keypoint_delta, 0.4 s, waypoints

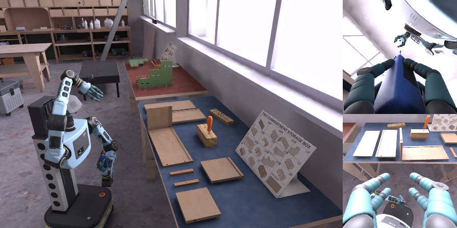R -463 584 1490, 72 67 20, 26 0 -96, 40, tips 18 -28 131, 19 28 131, -19 28 131, -19 -28 131. L -485 1048 1471, 2 -100 0, -60 -1 -80, 16, tips 20 15 128, 19 -17 129, -19 -16 130, -19 16 130. Base. Camera 1735, 0 43 90, 100 1 0

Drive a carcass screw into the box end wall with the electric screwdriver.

R500584500500500500500500500t500500500i500500500m500500500r500500500 L500583500510499512492499488t496465476i505551444m504550444r504450442 B500500500
